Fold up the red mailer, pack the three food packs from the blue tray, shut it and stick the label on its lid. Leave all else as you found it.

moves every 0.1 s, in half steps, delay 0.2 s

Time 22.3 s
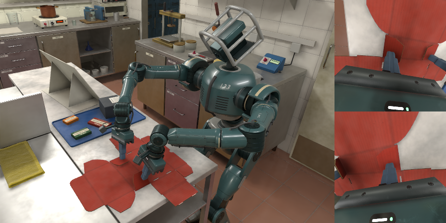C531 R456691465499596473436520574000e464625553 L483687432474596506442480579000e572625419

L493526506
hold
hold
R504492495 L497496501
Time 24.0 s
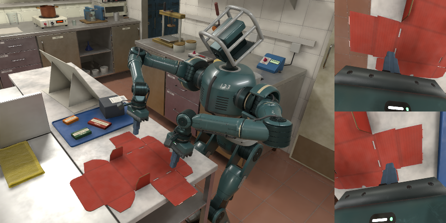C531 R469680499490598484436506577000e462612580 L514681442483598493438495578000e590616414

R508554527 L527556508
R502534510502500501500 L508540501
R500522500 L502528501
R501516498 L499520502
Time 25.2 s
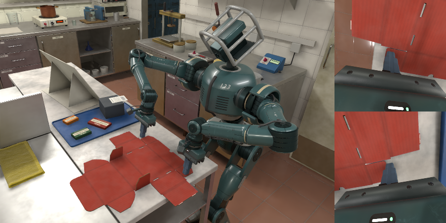C531 R474693509485598490437499577000e461617583 L526692445486598488437500577000e594620412

R507476488487496490500
R509468484482496486500
R514468478477494479500
R518470473473494477500
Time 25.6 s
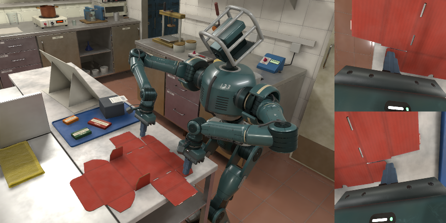C531 R475690509488598486436503577000e461617585 L526692445486598488437501577000e594620412

R526478466478494481500e502504514
R532490457487496490500
R543504447498498499500
R548522440507502503500
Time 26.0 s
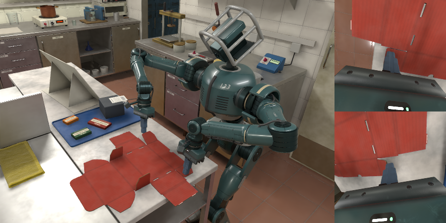C531 R477683506501596471436523573000e462618593 L526692445486598488437501577000e594620412

R543526442507502505500
R537536451 L500520500
R526542466
R515538480 L500518500
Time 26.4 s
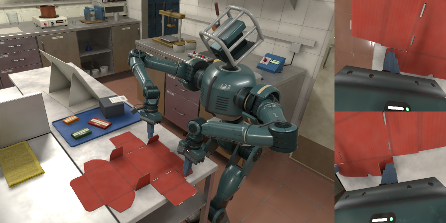C531 R486686494500596473435520573000e461616577 L526692445486598488437500577000e594620412

R504524491 L500502500
L502488496
L513482480
L527488464
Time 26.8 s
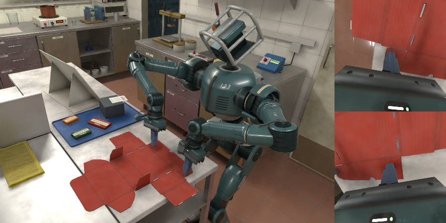C531 R490691490499596473435520574000e461618570 L526692445486598488437500577000e594620412

L528500462
L522512470
L510522482
L501526494
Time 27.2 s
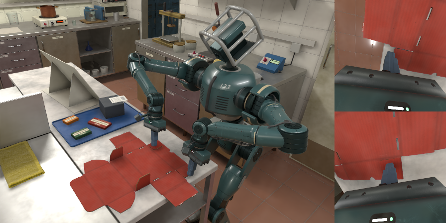C531 R490691490499596473435520573000e461618570 L530690440486598489437500577000e602620411

L494516504
L488508512e479494502
L484508517e474490504
L482508521e477494503
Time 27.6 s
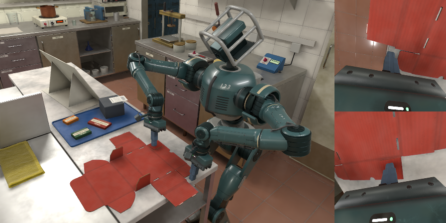C531 R490691490499596473435520573000e461618570 L532693438487598489437500577000e603622411

Re500504496 Le484502502
L490506509
L493498506
L490488507507502505500
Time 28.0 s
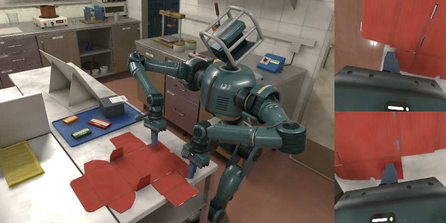C531 R490691489499596473435520573000e461618570 L530693440487598488437501577000e600620411

L490476509513504510500
L486470511518504514500
L482470516524506519500
L477472523527506523500
